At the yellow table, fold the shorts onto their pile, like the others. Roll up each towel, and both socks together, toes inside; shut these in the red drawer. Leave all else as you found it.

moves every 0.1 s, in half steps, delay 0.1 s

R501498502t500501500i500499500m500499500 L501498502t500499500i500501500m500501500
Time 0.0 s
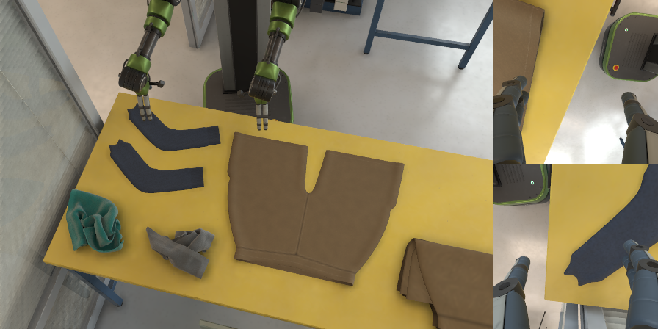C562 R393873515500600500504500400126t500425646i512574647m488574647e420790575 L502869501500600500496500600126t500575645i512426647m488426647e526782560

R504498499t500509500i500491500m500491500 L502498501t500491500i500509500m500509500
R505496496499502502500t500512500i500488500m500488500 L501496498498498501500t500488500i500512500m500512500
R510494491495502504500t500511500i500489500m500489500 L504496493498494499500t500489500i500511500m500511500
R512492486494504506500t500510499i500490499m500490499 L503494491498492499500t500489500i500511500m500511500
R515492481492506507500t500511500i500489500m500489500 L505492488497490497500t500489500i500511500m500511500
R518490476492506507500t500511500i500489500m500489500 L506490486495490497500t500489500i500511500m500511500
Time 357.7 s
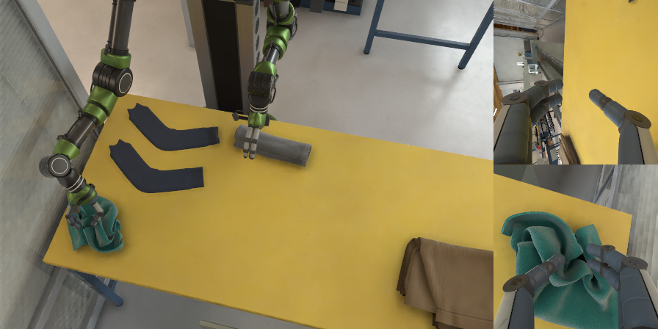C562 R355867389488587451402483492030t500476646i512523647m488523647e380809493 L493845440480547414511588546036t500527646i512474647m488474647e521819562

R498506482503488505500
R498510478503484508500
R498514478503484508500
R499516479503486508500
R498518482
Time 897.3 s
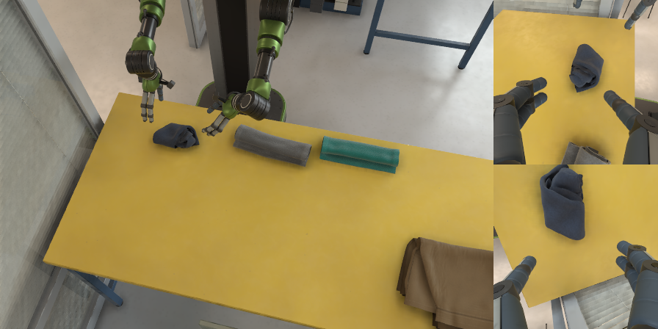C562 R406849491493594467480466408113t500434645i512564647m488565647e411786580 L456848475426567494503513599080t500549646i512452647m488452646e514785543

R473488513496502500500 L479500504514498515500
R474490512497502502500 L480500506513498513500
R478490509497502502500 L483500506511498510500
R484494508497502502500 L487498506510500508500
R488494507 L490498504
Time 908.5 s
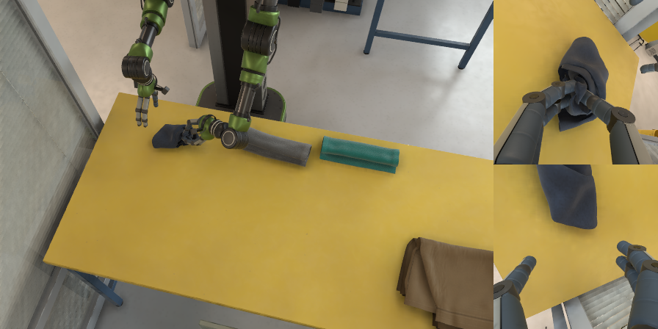C562 R399861493491593463479462410113t500434645i512564647m488565647e411802584 L432875477424564510472454584000t500510645i512495647m488490647e501788515

L500496504529472501500
L500496504529472501500
L499496503529472501500
L499498503527472502500
L499498503527472502500
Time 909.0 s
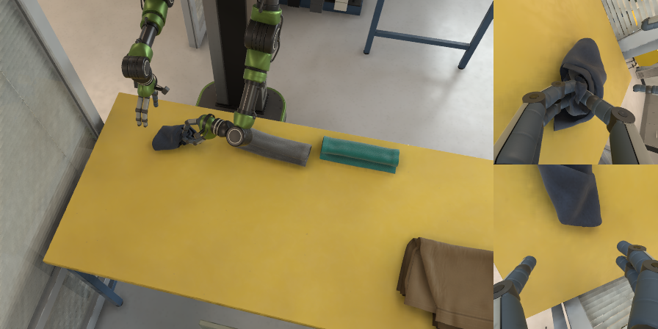C562 R399861493491593463479462410113t500434645i512564647m488565647e411802584 L432875477422563508457439566000t500509645i512494647m488491647e504791520

L499498503527472502500
L501498502527472502500
L500498504528472503500
L499498503528472503500
L499498503530472502500
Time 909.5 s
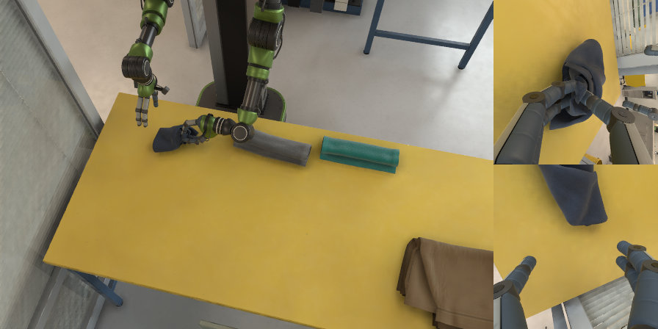C562 R399861493491593463479462410113t500434645i512564647m488565647e411802584 L432875477420560504447427543000t500509645i512494647m488491647e506794526

L499498503529472501500
L500500504529474501500
L499498503529474501500
L499498503531476500500
L499498503531476500500
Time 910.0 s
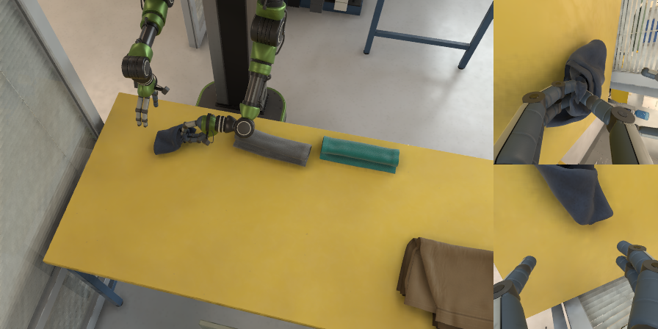C562 R399861493491593463479462410113t500434645i512564647m488565647e411802584 L432875477419559501442420516000t500509645i512494647m488491647e508797533

L499498503531478500500
L498498501528478499500
L499500503523482499500
L499498503516488499500
L499498503510492501500
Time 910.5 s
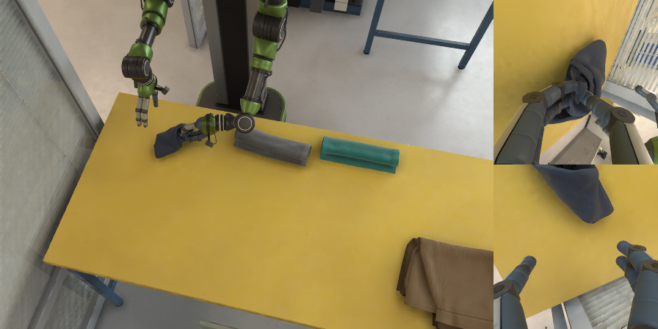C562 R399861493491593463479462410113t500434645i512564647m488565647e411802584 L431875477419559501441420488000t500509645i512494647m488491647e510799540

hold
hold
L501500502500500500500
hold
hold
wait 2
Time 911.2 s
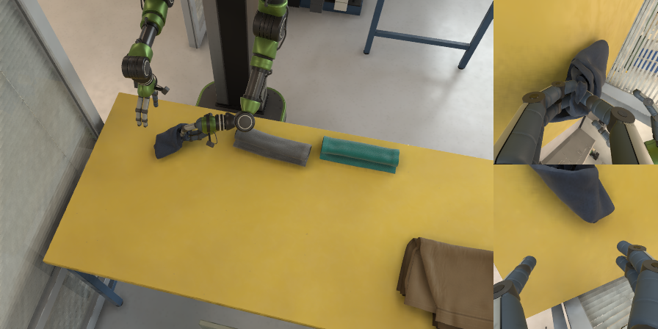C562 R399861493491593463479462410113t500434645i512564647m488565647e411802584 L431875478419559501442420484000t500509645i512494647m488491647e510799540

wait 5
R501498502499500498500 L501498502497504499500
R503498501 L500498500493506500500
R503500498500498496500 L500498500484512501500
R504500495498496494500 L500500500478516500500
R506502494497496492500 L501500502474520500500
R506500494497496492500 L501500502469524500500
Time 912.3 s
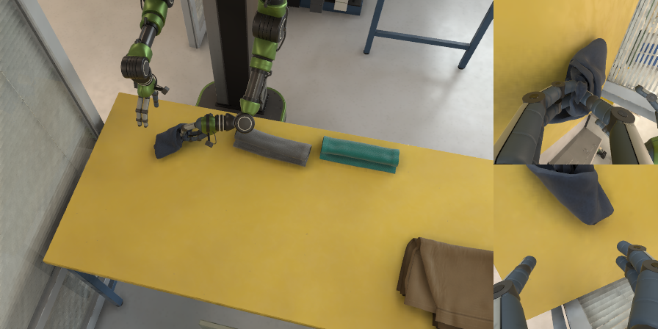C562 R399861493493593463479462410113t500434645i512564647m488565647e411802583 L431875477419559501441419493000t500509645i512494647m488491647e509798538

R508500495499496491500 L500498500468526501500
R507500493498494489500 L501498502468526501500
R507502493498494489500 L500498500468528501500
R506502494496494490500 L501498502468528499500
R506502494496496490500 L500498500468530499500
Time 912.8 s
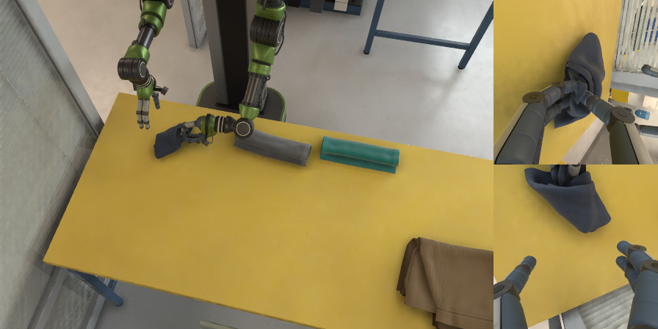C562 R401861491501592462480463410113t500434645i512564647m488565647e410802582 L431875477419559502443421522000t500509645i512494647m488492647e507796531

R506500494497496492500 L501498502468530499500
R507500493499496491500 L501498502467532500500
R507500493498494489500 L501496502467532500500
R507502493498494489500 L503496501467532500500
R508502495496494490500 L503498501468532499500
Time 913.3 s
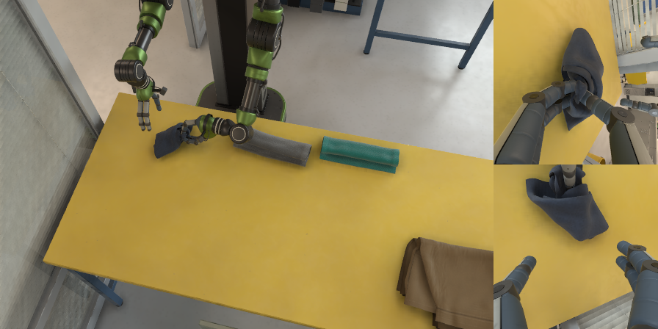C562 R402862489510591460480463409113t500434645i512564647m488565647e410801580 L431875477421561506451431554000t500509645i512494647m488492646e504792521

R508502495496496490500 L503498501468532499500
R507500493497496492500 L501498502468532499500
R507500493499496491500 L501498502467534500500
R507500493498494489500 L502498503467534500500
R507502493498494489500 L501500502468534501500
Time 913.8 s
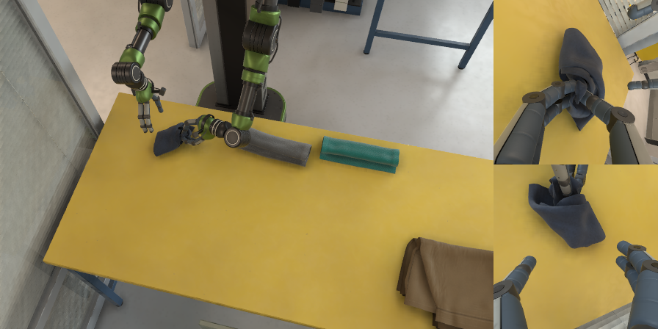C562 R404862488517590459481463409113t500434645i512564647m488565647e409801579 L431875477423563509466448578000t500509645i512494647m488492646e501788515

R506502494496494490500 L502500503469534500500
R507500493496496490500 L503500501469532500500
R506502494497496492500 L503500501469532500500
R507500493499496491500 L501500502472530501500
R507500493498494489500 L501498502472530501500
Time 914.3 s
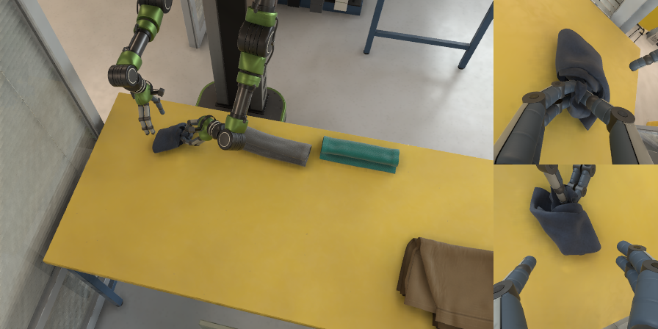C562 R405863486525588459482462409113t500434645i512564647m488565647e409801577 L432876477425565513487467594000t500509645i512494647m488493646e498784510

R507500493498494489500 L501500502475528502500
R507502493498496489500 L502500503475528502500
R507502493497496492500 L504498502475526502500
R507502493497496492500 L504498502475526502500
R508502495496494490500 L502498503476526503500
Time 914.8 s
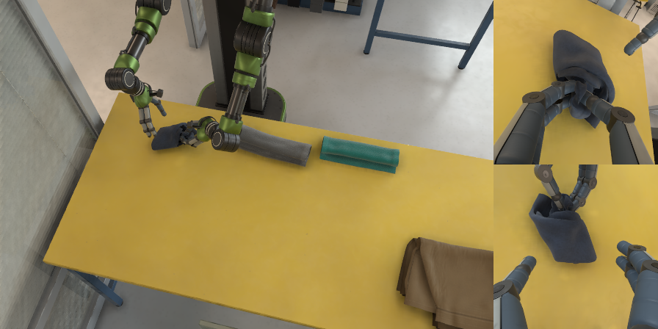C562 R407863484532585459482463409113t500434645i512564647m488565647e408801575 L432876477427567515505483598000t500509645i512494647m488493646e496783510

R508500495498494489500 L501498502476526503500
R507502493498494489500 L501498502476524503500
R507502493499496491500 L501498502476524503500
R507502493497496492500 L501498502477524505500
R507500496496496490500 L501498502477524505500
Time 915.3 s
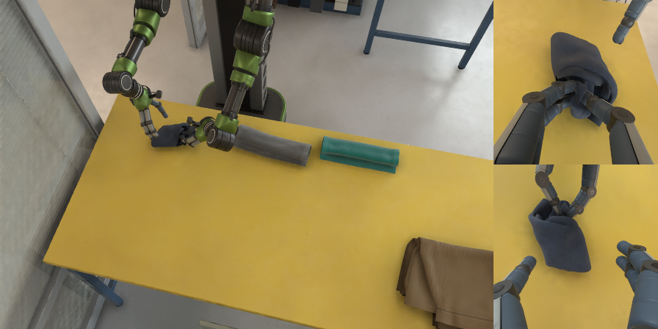C562 R408864482539582459483463409113t500434645i512564647m488565647e407800572 L432876477429568516523501597000t500509645i512494647m488493646e496785513

R506500494497496492500 L502498503477522505500
R506500494499496491500 L502500503480518506500
R506500494498496494500 L502500503484514505500
L501500502488510503500
R503500501499498498500
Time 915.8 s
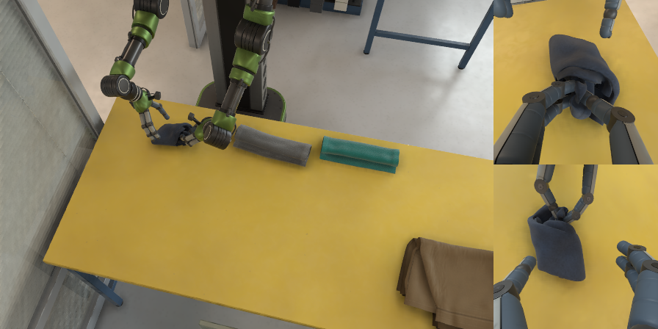C562 R410864481545579459483462409113t500434645i512564647m488565647e406800570 L432876477429568517537516592000t500509645i512494647m488493646e497787516

L501498502496504500500
L501498502
hold
hold
R505502497
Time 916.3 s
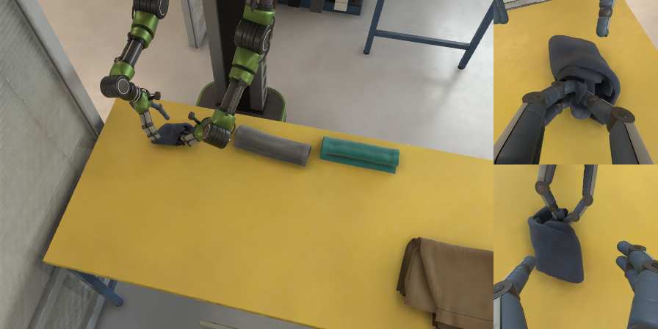C562 R410864481546579459484462409113t500434645i512564647m488565647e406800569 L432876477429568517540519590000t500509645i512494647m488493646e497788517

R508504495
R514508491
R512510490
R512512490
R512512493502500499500
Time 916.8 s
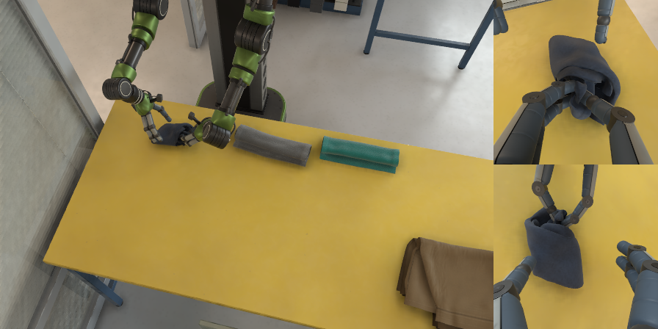C562 R412866479546579459484462409113t500434645i512564647m488565647e406800568 L432876477429568517540519590000t500509645i512494647m488493646e497788517

R512514493
R511516495
R510518496
R508518497
R506516498
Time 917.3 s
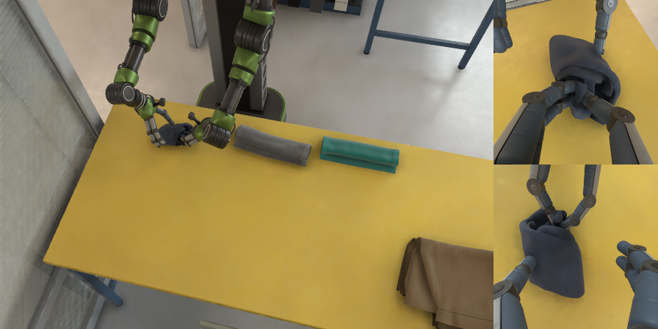C562 R414870478547579460484463408113t500434645i512564647m488565647e406799565 L432876477429568517540519590000t500509645i512494647m488493646e497788517

R506514498
R504510500
hold
hold
hold
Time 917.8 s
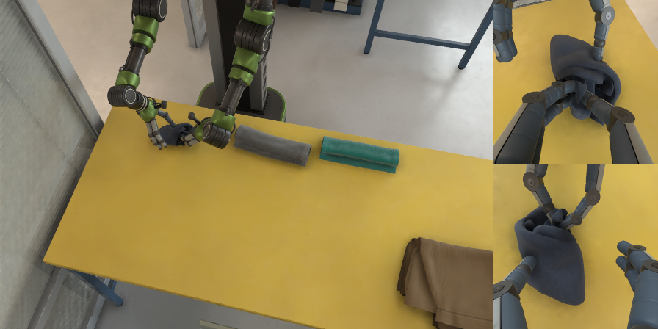C562 R415872477547579460484463408113t500434645i512564647m488565647e406799565 L432876477429568517540519590000t500509645i512494647m488493646e497788517

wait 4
R501500502
R501504502t500499500
R499506503497500499500
R499506503
R499506503
R501506502
R501506502t500501500
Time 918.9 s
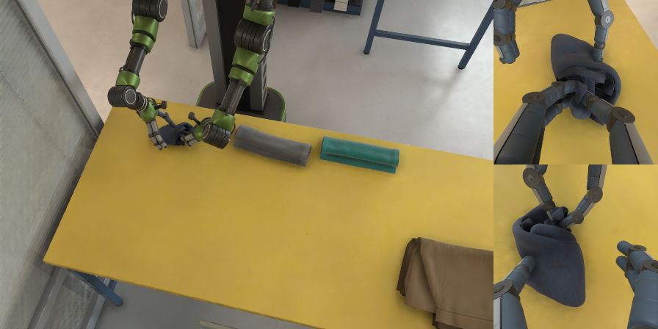C562 R414873477547578459484462409114t500433645i512564647m488565647e406799565 L432876477429568517540519590000t500509645i512494647m488493646e497788517

R501506502
R501508502
R501508502
R501506502498500501500
R501498502500500500500
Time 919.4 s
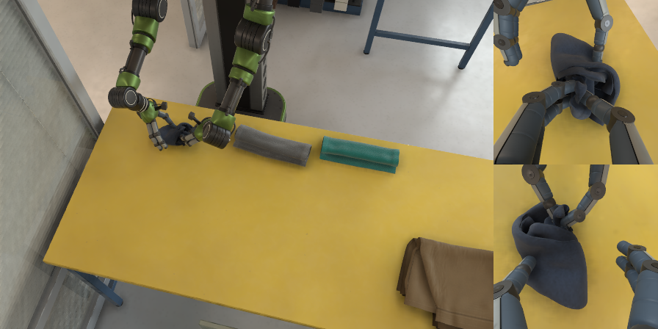C562 R415875477547578459483463409113t500434645i512564647m488565647e405799564 L432876477429568517540519590000t500509645i512494647m488493646e497788517

hold
hold
hold
hold
hold
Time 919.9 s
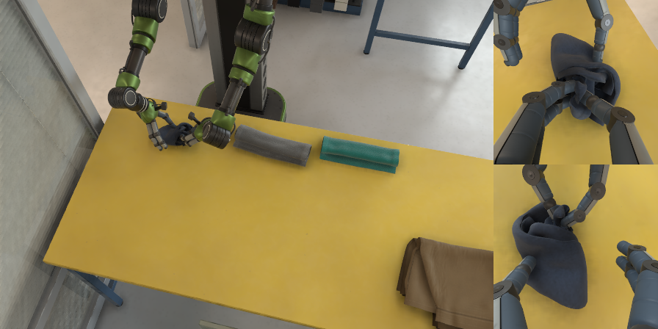C562 R415874477547578460483463409113t500434645i512564647m488565647e405799564 L432876477429568517540519590000t500509645i512494647m488493646e497788517

Rt500499501 L502498503502498499500
L501498502506494498500
L499498503512488497500
L499498503517482496500
L500498504521478496500
Rt500499499 L500498504523476495500
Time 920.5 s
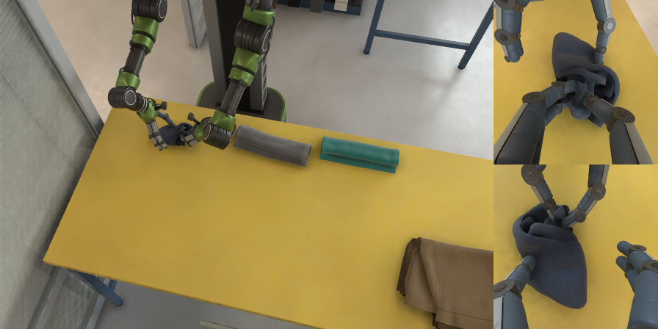C562 R414874477547578460483463409114t500434646i512564647m488565647e405799564 L432876477429569516535514593000t500509645i512494647m488493646e496787516

L500496504526474496500
L500496504527474495500
Rt500500499 L500496504528472496500
L500496504527472497500
L502496503527472497500
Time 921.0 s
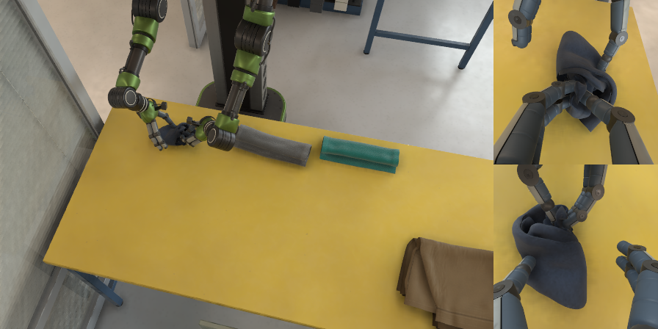C562 R414874477547578460483463409114t500434645i512564647m488565647e405799564 L432876477428568516517495598000t500509645i512494647m488493646e497785513

L503496505525472498500
L500496504525472498500
L502498506525472498500
L500496504525472498500
Rt500499501 L500496504528472499500
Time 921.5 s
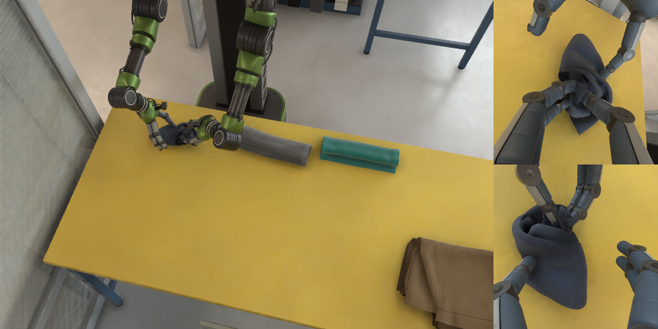C562 R415874477547578460483463409113t500434645i512564647m488565647e405799564 L432876478426566514497476597000t500509645i512495647m488493646e498785513

L499494503528472499500
L500494504528472499500
L500494504526472500500
L502496506526472500500
L500496504526472500500
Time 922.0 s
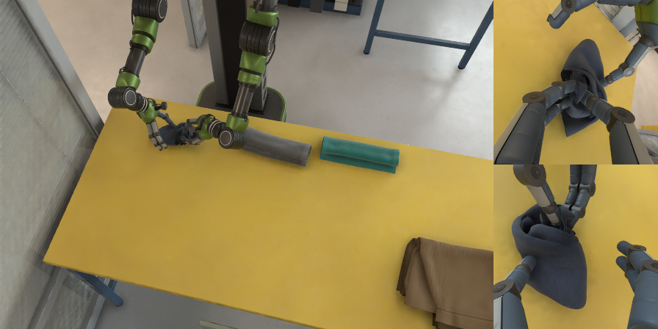C562 R414874477547578460483463409114t500434646i512564647m488565647e405799564 L431875478424564511476456587000t500509645i512495647m488493646e501788516

L500496504526472500500
Rt500500499 L500496504528472499500
L500496504528472499500
L500498504527472502500
L501498502527472502500
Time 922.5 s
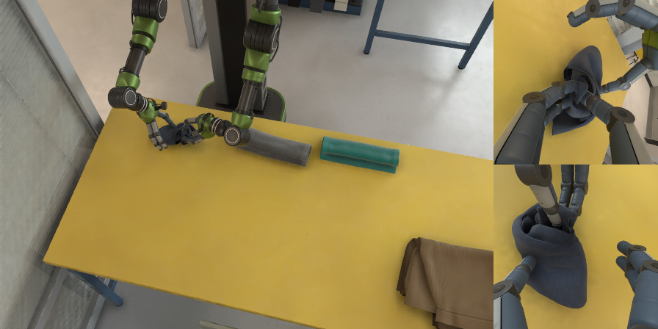C562 R414874477547578460484463409113t500434645i512564647m488565647e405799564 L431875478422563508459441570000t500509645i512495647m488493646e504791521

Rt500499500 L500498504527472502500
L499498503527472502500
L500498504527474502500
L500498504527474502500
L500498504527474502500
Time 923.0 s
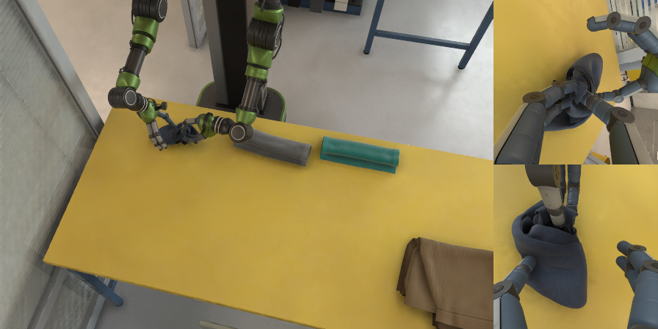C562 R415874477547578460483463409114t500434645i512564647m488565647e405799564 L431875479421561505449430550000t500509645i512495647m488493646e506794526

L500498504529474501500
L500500504529474501500
L499500503529474501500
L500500504529474501500
L499498503529474501500
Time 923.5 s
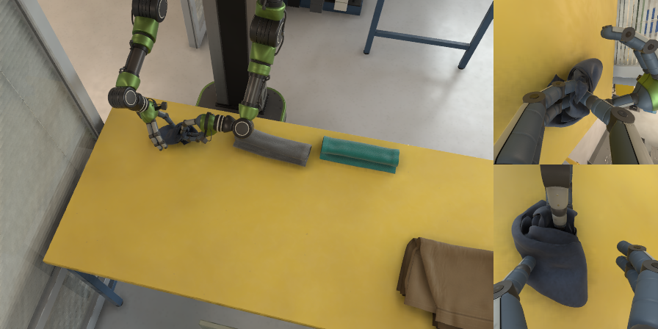C562 R415874477547578460483463409114t500434645i512564647m488565647e405799564 L431875479419559503443421524000t500509645i512495647m488492646e508796532

L500498504531476500500
L499498503531476500500
L499498503528478499500
L499498503524480501500
L499498503519484500500
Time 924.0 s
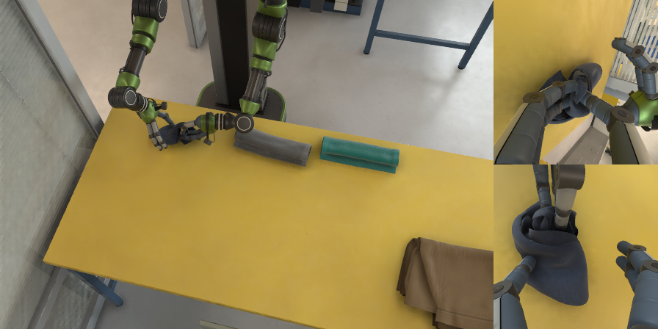C562 R415874477547578460483463409114t500434645i512564647m488565647e405799564 L431875479419559501441419497000t500509645i512495647m488492646e510799539

Rt500500501 L501498502514490500500
L501498502509494499500
hold
hold
hold
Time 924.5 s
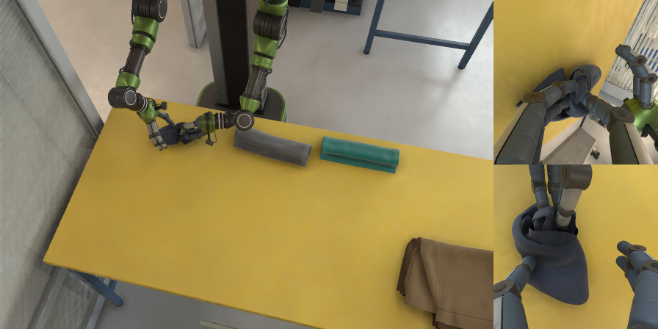C562 R414874477547578460484463409113t500434646i512564647m488565647e405799564 L431875479419559501442420484000t500509645i512495647m488492646e511799542

Rt500499499 L501500502503498501500
L501500502507494500500
L499500503514490500500
L499498503521486499500
L499498503523482499500
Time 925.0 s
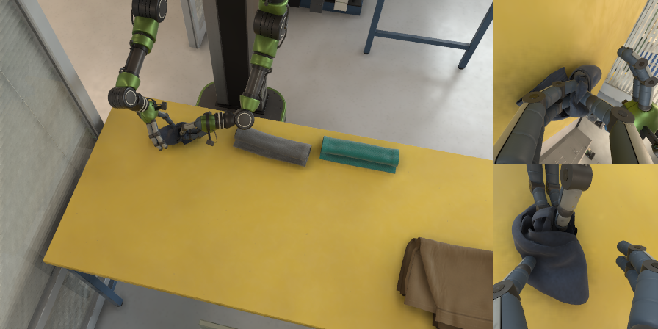C562 R415874477547578460483463409114t500434645i512564647m488565647e405799564 L430875479419559502442421478000t500509645i512495647m488492646e511799543

L500498500525482498500
L499500503526480500500
L499498503526480500500
L499498503526480500500
L501498502526480500500
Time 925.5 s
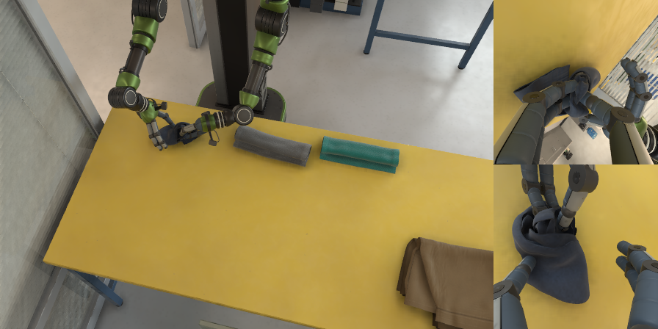C562 R415874477547578460483463409114t500434645i512564647m488565647e405799564 L430875480419559502447428456000t500509645i512495647m488492646e512800547

L501500502526480500500
L499500503525480498500
L499498503525480498500
L499498503525482498500
L499498503526482500500
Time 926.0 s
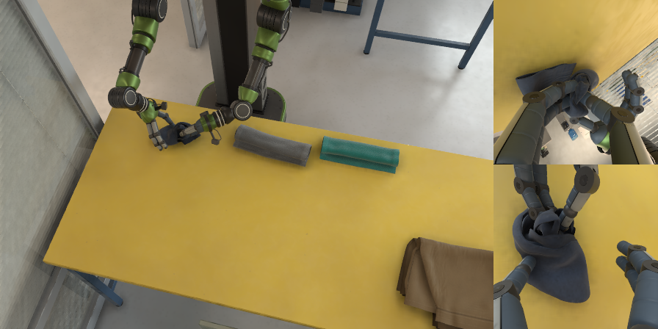C562 R415874477547578460483463409114t500434645i512564647m488565647e405799564 L430875480419559501454438436000t500509645i512495647m488492646e514801552

L499500503526480500500
L499498503526480500500
L499498503526480500500
L501498502525480498500
L502500503525480498500
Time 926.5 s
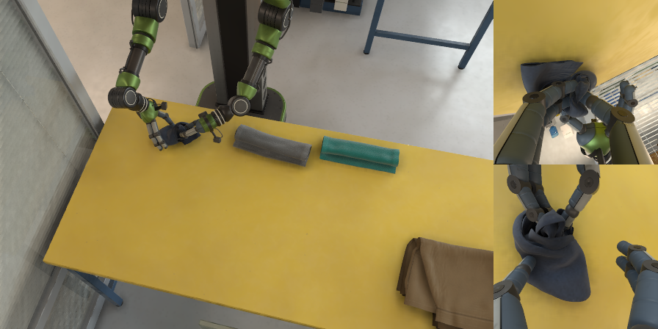C562 R415874477547578460483463409114t500434645i512564647m488565647e405799564 L430875480419558501464452420000t500509645i512495647m488492646e515801555

L499498503525482498500
L499498503526482500500
L498498501526482500500
L501500502525482498500
L501498502521484499500
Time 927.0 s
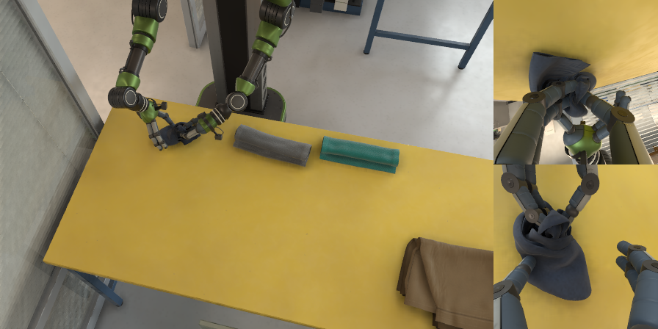C562 R415874477547578460483463409114t500434645i512564647m488565647e405799564 L430875480419558502475468409000t500509645i512495647m488492646e517802558

L501498502515488498500
L501498502509492499500
hold
hold
hold
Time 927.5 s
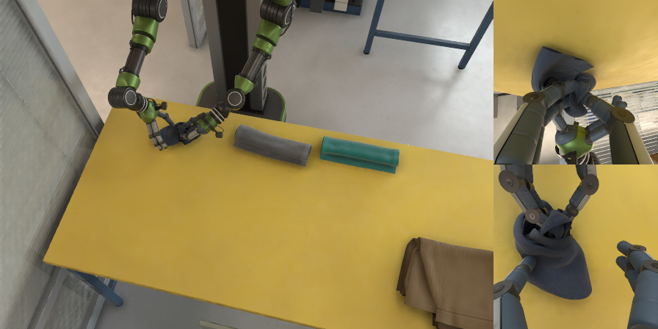C562 R415874477547578460483463409114t500434645i512564647m488565647e405799564 L430875480419559501481477405000t500509645i512495647m488492646e517802559

hold
hold
L499500503
hold
hold
L500500500
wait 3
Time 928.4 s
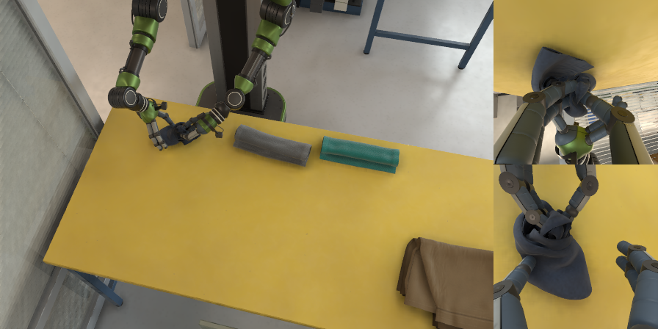C562 R415874477547578460483463409114t500434646i512564647m488565647e405799564 L430875480419559501481477405000t500509645i512495647m488492646e517802559

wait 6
Rt500499500
hold
hold
hold
L499500503
L498502504
L497504502
L497504502
L497504502
L497504502
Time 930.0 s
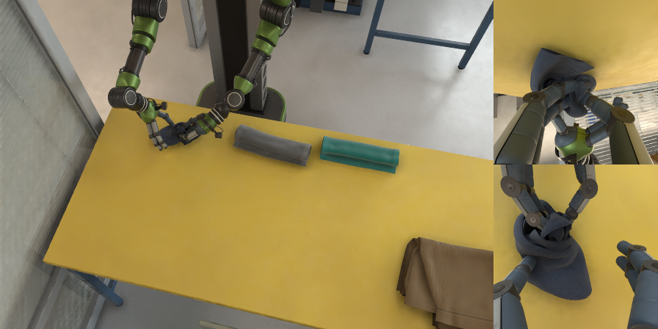C562 R415874477547578460484463409114t500434646i512564647m488565647e405799564 L429876480419559501481476405000t500509645i512495647m488492646e517802559

L497504502
L497504502
L498504504
L498502504
hold
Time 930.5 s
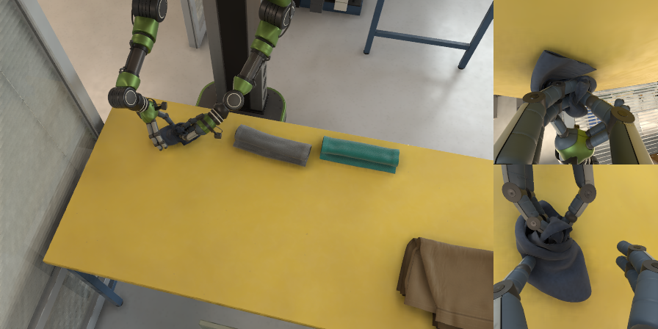C562 R415874477547578460484463409114t500434646i512564647m488565647e405799564 L428877481419559501481477405000t500509645i512495647m488492646e516802558

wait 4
Rt500500499
Lt500489495i500510495m500508496
Lt500497497i500502497m500501498
Lt500509500i500489499m500491500
Rt500500501 Lt500515501i500483500m500485501
Lt500515502i500483501m500485501
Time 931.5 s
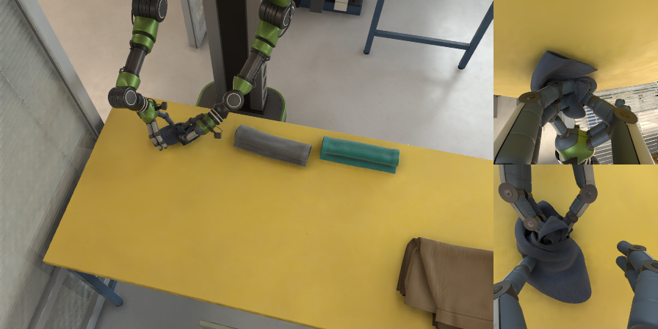C562 R415875477547578460484463409114t500434645i512564647m488565647e405799564 L428877481419559501481477405013t500516645i512487646m488485646e516802558

Li500489501m500488501
Lt500503500i500496500m500494500
Lm500499500
Lm500502500
hold
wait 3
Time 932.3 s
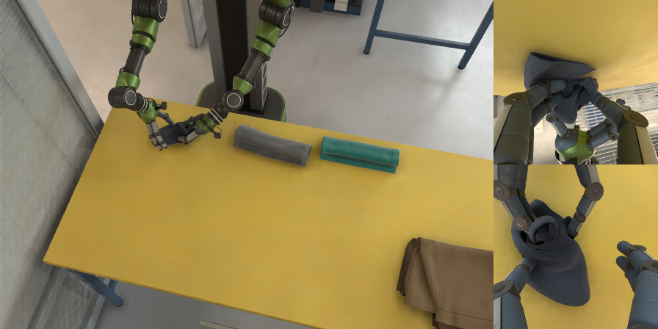C562 R415874477547578460484463409114t500434646i512564647m488565647e405799564 L428877481419559501482477405030t500524645i512477646m488477647e516802558

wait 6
L503498501
L504496500
L507496500
L510494501
L511492502
L513490501
L515488502
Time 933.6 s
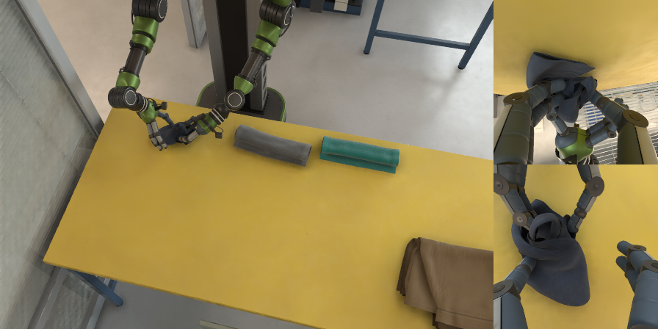C562 R415874477547578460483463409114t500434646i512564647m488565647e405799564 L430876480419559501482477405030t500524645i512477646m488477647e517802559

L516486499
Rt500501499 L517486501
L517486501500502500500
L517486501498502501500
L517486501496504500500
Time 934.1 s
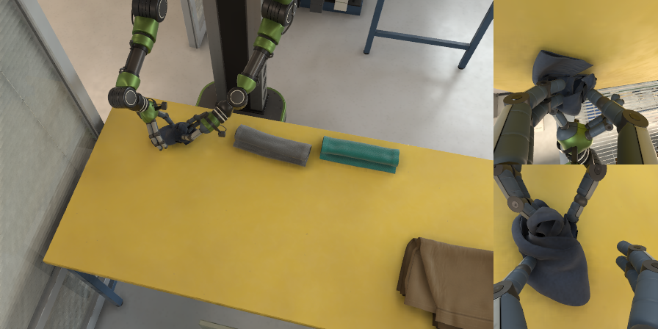C562 R415874477547578460483463409113t500435645i512564647m488565647e405799564 L433874480419559501481477405030t500524645i512477646m488477647e519802561

Rt500499500 L517484501493504500500
Rt500499501 L517484501490506499500
L519482500488510500500
L520480502486512500500
L520480502483514499500
